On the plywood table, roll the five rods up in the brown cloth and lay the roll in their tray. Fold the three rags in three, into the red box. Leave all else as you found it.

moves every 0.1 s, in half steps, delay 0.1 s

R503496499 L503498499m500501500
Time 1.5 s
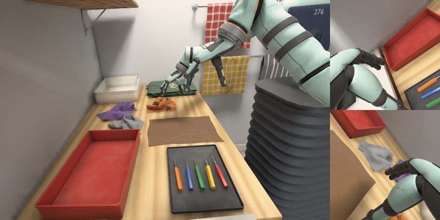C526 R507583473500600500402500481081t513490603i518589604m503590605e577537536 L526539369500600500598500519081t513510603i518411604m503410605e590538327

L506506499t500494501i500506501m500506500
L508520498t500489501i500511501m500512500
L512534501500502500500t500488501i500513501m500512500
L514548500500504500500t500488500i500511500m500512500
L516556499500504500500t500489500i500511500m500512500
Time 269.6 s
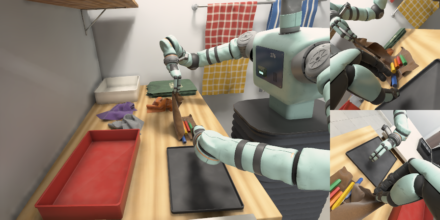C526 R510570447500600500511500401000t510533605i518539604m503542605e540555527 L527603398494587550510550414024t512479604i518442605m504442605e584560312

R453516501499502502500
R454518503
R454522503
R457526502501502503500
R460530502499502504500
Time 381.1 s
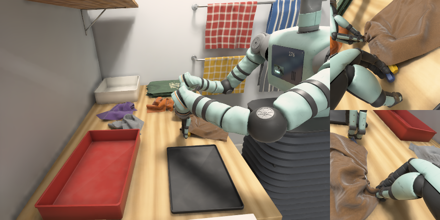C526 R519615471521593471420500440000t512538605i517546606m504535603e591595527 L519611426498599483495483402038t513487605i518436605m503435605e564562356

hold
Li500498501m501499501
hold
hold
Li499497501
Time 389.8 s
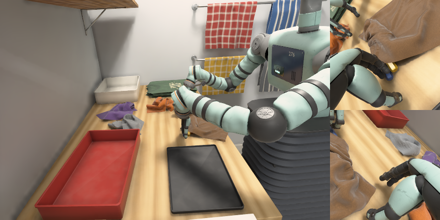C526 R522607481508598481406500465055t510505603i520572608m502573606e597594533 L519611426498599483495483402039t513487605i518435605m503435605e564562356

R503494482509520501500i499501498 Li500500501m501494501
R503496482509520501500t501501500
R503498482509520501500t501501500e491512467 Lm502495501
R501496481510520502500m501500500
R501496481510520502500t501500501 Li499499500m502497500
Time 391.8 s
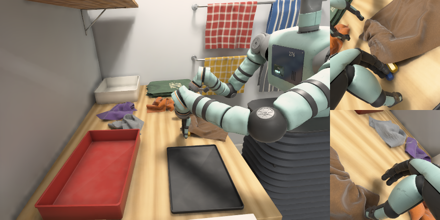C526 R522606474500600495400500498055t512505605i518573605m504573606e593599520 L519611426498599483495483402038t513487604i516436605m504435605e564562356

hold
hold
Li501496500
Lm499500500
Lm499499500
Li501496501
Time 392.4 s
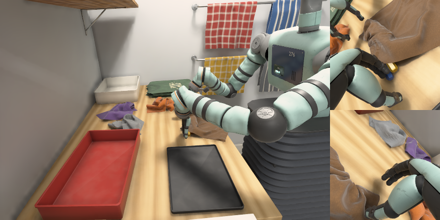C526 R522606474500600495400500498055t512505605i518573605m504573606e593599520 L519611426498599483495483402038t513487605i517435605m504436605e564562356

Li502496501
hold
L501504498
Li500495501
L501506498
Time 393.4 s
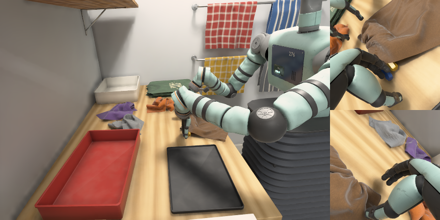C526 R522606474500600495400500498055t512505605i518573605m504573606e593599520 L519612426498599483495483402039t513487605i519433606m503436604e564562356

Lm500498502
Li498500499m500497502
hold
Li498501499m501496502
hold
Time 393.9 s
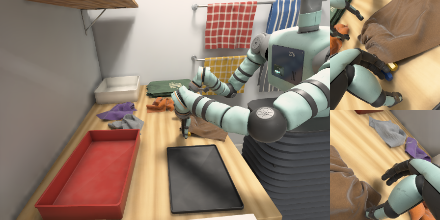C526 R522606474500600495400500498055t512505605i518573605m504573606e593599520 L519612426498599483495483402039t513487605i518433605m503437604e564562356

Lm501495502
Ri499499500m500498500 Li499502500m501495502
R500502500t500503500i499495500m500496500 Lm501494502
R500508500i500495500
R499512497
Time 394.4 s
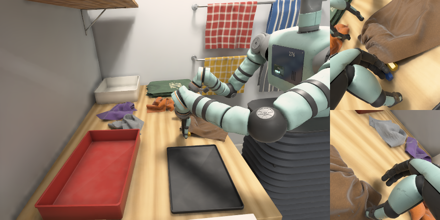C526 R522607474500600495400500498052t512506605i517571605m504570606e594599520 L519611426498599483495483402039t513487605i517434605m504437605e564562356

R499516497t500503500 Li500502501m501493502
R498518499i500498500m500498500
R498518499501500498500t500499500i499500500m500499500
R498518499t500501500i500498500m500499500 Lm500493502
R498518499i500501500m500501500 Lm500492502
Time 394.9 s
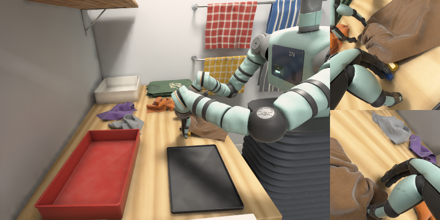C526 R521612473500600495400500498047t512509605i517568605m504568606e595599521 L519611426498599483495483402038t513487605i518435606m504436605e564562356

R501514498
R501508498
R500504500 Li499501499
Lm500491502
hold
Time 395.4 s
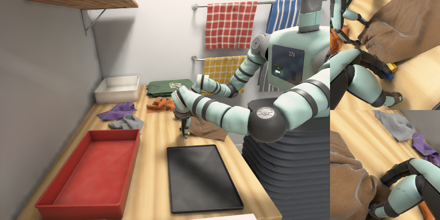C526 R521616473500600495400500498046t512510605i518569605m504569606e596600521 L519611426498599483495483402038t513487605i517435605m504436605e564562356

L503504499
Lm500491502
Li501499500
Lm500490502
hold
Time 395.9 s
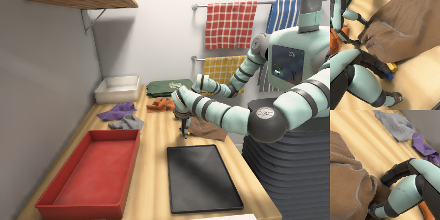C526 R521616473500600495400500498046t512510605i518569605m504569606e596600521 L519611426498599483495483402038t513487605i517436605m504436605e564562356

R501500498
hold
Li500499501
L504506498m500495501
Li499499501
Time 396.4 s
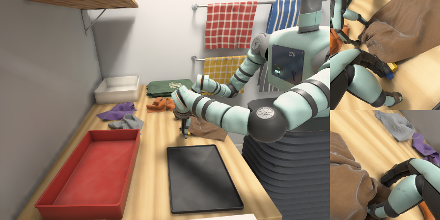C526 R521616473500600495400500498046t512510605i518569605m504569605e596600521 L519611426498599483495483402040t513487605i518436605m503432606e564562356

Rm500499500 Lm501496501
L501506498m501497501
Lm501498501
Rt500505500i500495500m500495500
Li499498500m502499500
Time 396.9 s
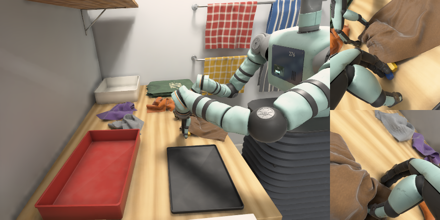C526 R521616473500600495400500498046t512510605i518569605m503569605e596600521 L519611426498599483495483402040t513487604i518436606m503432606e564562356

Ri500495500m500495500 Lm502500500
Rt500504500i500495500m500495500 L501504498i499497500
Rt500505500i500495500m500495500 Lm502501500
R502500501i500495500m500495500 L504506498
Rt500505500i500495500m500495500 Lm501502500
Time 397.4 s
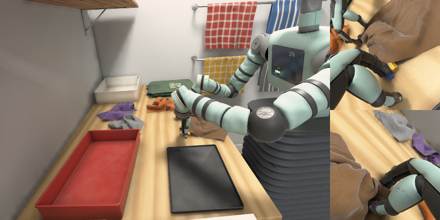C526 R521616473500600495400500498032t513516605i518560605m504562605e596600521 L519611426498599483495483402040t513487604i518436605m504432606e563562356

Rt500506500i500494500m500495500 Lm501502500
Rt500506500i500494500m500495500 L501504498i500496500
Rt500507499i500494500m500495500 Lm500502500
Rt500507499i500494500m500495500 L501506498
Rt500506500i500494500m500495500
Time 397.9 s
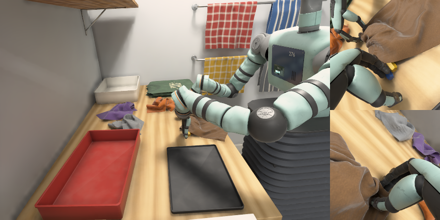C526 R521616473501600495400500498017t513523605i518552606m504554605e596600521 L519611426498599483495483402039t513487604i517436605m504435605e564562356

Rt500505500i500494500m500495500 Li500496501
Rt500505500i500494500m500495500
Rt500506500i500493499m500495500
Rt500506500i500493498m500495500 Li500495501
Rt500506500i500494498m500495500
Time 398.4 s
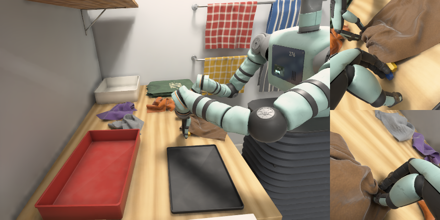C526 R521616473500600495400500498003t513530605i518543606m504547605e596600521 L519611426498599483495483402038t513487605i517436605m504435605e564562356

Rt500504499m500495500 Li501495501m500499500
R500500500t500503499i499499500m500494500
Rm500493499
Rt501512497i499495498m500497498 L501504498
Rt502525491i499486494m500495496
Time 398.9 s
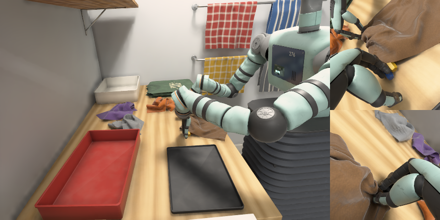C526 R521616473500600495400500498001t513529606i518544606m503541606e596599521 L519611426499599483495483402039t513487605i518436605m504435605e564562356

Rt504535483i498479489m501491494 Li500495500
R500498500t505537481i499477488m501489493
Li499495500
R500500500
hold
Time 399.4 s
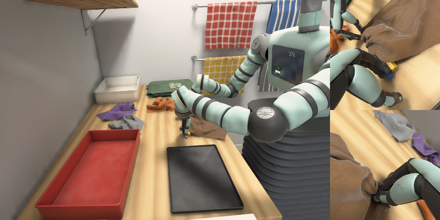C526 R521616473500600495400500498000t513531606i518543606m506543606e596600521 L519611426499599483495483402039t513487605i518435605m504435605e564562356

L501506498
hold
hold
R501502498
Lm500500501
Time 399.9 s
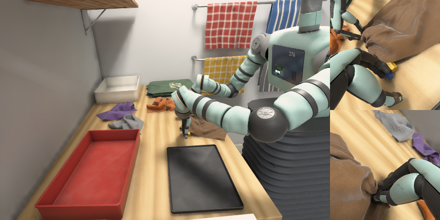C526 R521616473500600495400500498000t514531606i518543606m506543606e596599521 L519611426498599483495483402039t513487605i518435605m504435605e564562356

hold
R500500500
hold
Li500495501
hold
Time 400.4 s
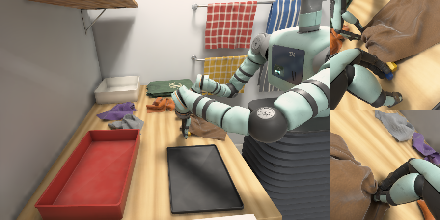C526 R521616473500600495400500498000t514531606i518544606m506544606e596599521 L519611426498599483495483402039t513487605i518435605m503435605e564562356

L501504498
hold
hold
hold
Li500496500m500500499
hold
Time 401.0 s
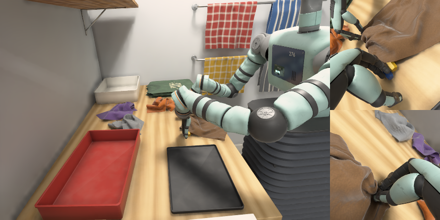C526 R521616473500600495400500498000t514531606i518544606m506544606e596599521 L519611426498599483495483402039t513487605i518435606m503435606e564562356

hold
hold
L501508498
L501510498
L499510497
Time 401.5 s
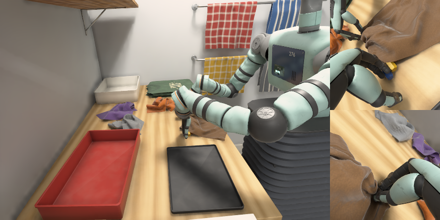C526 R521616473500600495400500498000t514532606i518544606m506544606e596599521 L519611426499599483495483402039t513487605i518435605m503435605e564562356

L499510497m500499501
L499510497i499497501
L499512497m500498502
hold
Li498497500m501497502
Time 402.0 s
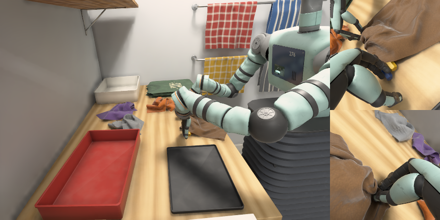C526 R521616473500600495400500498000t514532606i518544606m506544606e596599521 L519612426498599484494484402038t513487605i519435606m503437604e564563356

Lm501496503
hold
Lm501495503
hold
L501512496i497497500m502494503
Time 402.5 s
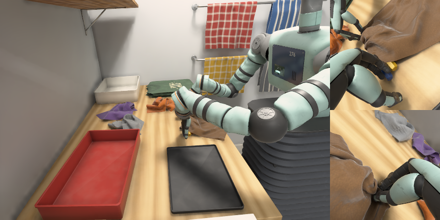C526 R521616473500600495400500498000t514532606i518544606m506544606e596599521 L519612426498599484494484402038t513487605i519435606m503437604e564563356

hold
R502500501 Lm502493503
R502498504
R500496507 Li497498499m502492503
R500494510 Lm502492504
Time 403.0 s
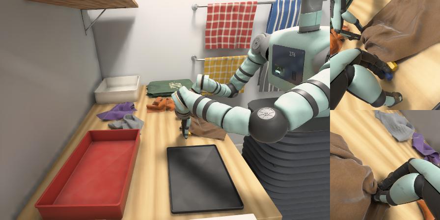C526 R521616473500600495400500498000t514532606i518544606m506544606e596599522 L519612426498599484495484401039t513487605i518434606m503437604e564563356

R502494511
R502496511 Li497499500m502491504
R501496513 Li497500500
R501496513 Li498500501
R501498516500500500500 L502514497i499501501m501492503
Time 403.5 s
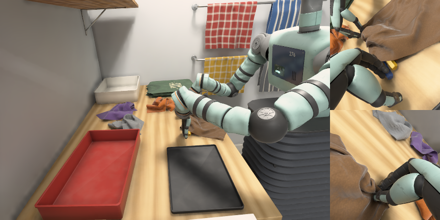C526 R521615476500600495400500498000t514532606i518544606m506544606e597599523 L519611426498599484495484401040t513487605i516433605m504435606e564563356

R501498516 L502512497i499501501m500492502
R501498516
R501498516 Li500501500
R501496516
R501496516 Li501502500
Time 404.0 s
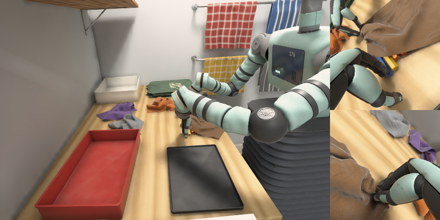C526 R522615479500600494400500498000t514532606i518544606m506544606e598599526 L519611426498599484495484401042t513487605i515433605m503430607e564563356

R500498514 Li501503500m501500500
R500498514 Lm501501500
R501496516 Li501503501m501502499
R504496512 Li502501501m500504499
R505496511 L503500499m499504498
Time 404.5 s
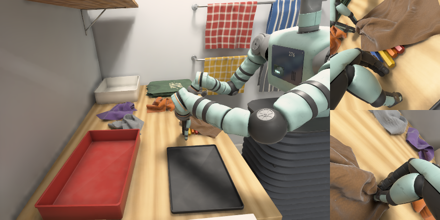C526 R521615483500600495400500498000t514532606i518544606m506544606e599598528 L519613426499599483495483402041t513487604i516435605m504430607e564563356

R505496511 L504502498i501499500m499504499
R503496509 L504504498
R503496507 L501506498m500501500
R502498504 L501506498
L502506497
